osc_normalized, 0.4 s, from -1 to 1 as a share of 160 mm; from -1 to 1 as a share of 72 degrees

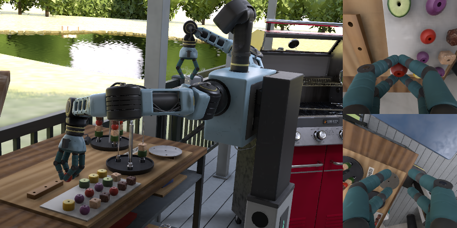R 442 -372 339, -1 0 -100, -88 -48 0, 27, tips 19 -22 131, 19 22 131, -19 22 131, -19 -22 131. L 448 412 93, -1 22 -97, -100 -8 0, 0, tips 19 4 131, 19 -8 131, -19 -8 132, -19 6 132. Base. Camera -467 1403 639, 47 -85 -24, -87 -50 6

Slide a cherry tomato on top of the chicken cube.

[-0.001, -0.002, -0.001, 0.000, 0.000, 0.000, 0.51, 0.000, 0.000, 0.000, 0.000, 0.000, 0.000, 0.000, 0.000, 0.000, 0.000, 0.000, 0.000, -0.021, -0.461, 0.381, 0.000, 0.000, 0.000, 0.99, 0.000, 0.000, 0.000, 0.000, 0.000, 0.000, 0.000, 0.000, 0.000, 0.000, 0.000, 0.000, 0.000, 0.000, 0.000]
